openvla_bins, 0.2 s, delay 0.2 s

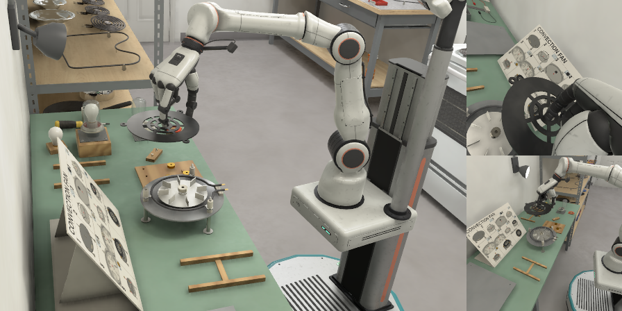R -159 -108 1482, -6 87 48, -63 35 -70, 50, tips 20 18 177, 22 115 178, 9 64 89, -14 61 80, -31 59 72. Base. Camera 919, 8 -87 -48

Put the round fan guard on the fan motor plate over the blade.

137 161 140 128 119 123 65 128 128 128 128 128 128 128 128 128 128 128 128 128 128 128 128 128 128
